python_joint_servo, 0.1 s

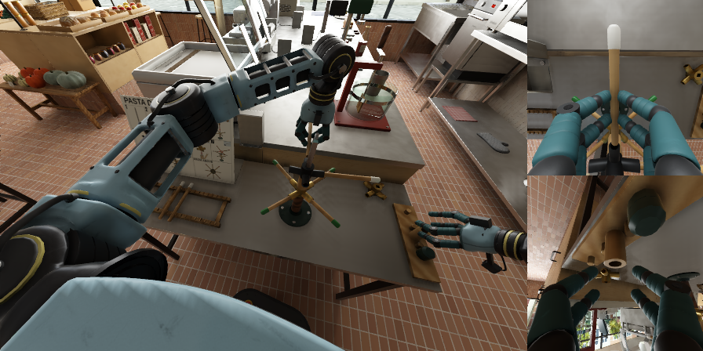R joints 102 82 -126 97 132 -35 -155, 507 -348 871, 45 53 -72, -76 65 0, 44, tips 18 -30 131, 19 30 131, -19 31 131, -19 -30 131. L joints 93 14 -78 67 -98 99 -28, 570 55 1024, 11 2 -99, 17 -99 0, 5, tips 19 10 130, 19 -12 131, -19 -11 131, -19 10 130. Torso joints 675. Base. Camera 125 27 1370, 58 24 -78, 37 -93 0
right.servo_j([1.777, 1.439, -2.208, 1.694, 2.306, -0.613, -2.706])
right.gripper.move(0.044)
right.move_thumb(0.018, -0.030, 0.131)
right.move_index(0.019, 0.030, 0.131)
right.move_middle(-0.019, 0.031, 0.131)
right.move_ring(-0.019, -0.030, 0.131)
left.servo_j([1.617, 0.238, -1.369, 1.166, -1.711, 1.730, -0.491])
left.gripper.move(0.005)
left.move_thumb(0.019, 0.010, 0.130)
left.move_index(0.019, -0.012, 0.131)
left.move_middle(-0.019, -0.011, 0.131)
left.move_ring(-0.019, 0.010, 0.130)
torso.move(0.675)
base.move(0.000, 0.000, 0.000)

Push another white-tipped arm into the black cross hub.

right.gripper.move(0.045)
right.move_index(0.019, 0.031, 0.132)
right.move_middle(-0.019, 0.030, 0.131)
left.servo_j([1.611, 0.247, -1.370, 1.190, -1.710, 1.729, -0.486])
left.gripper.move(0.000)
left.move_thumb(0.019, -0.009, 0.120)
left.move_index(0.019, 0.020, 0.111)
left.move_middle(-0.019, 0.021, 0.111)
left.move_ring(-0.019, -0.019, 0.111)
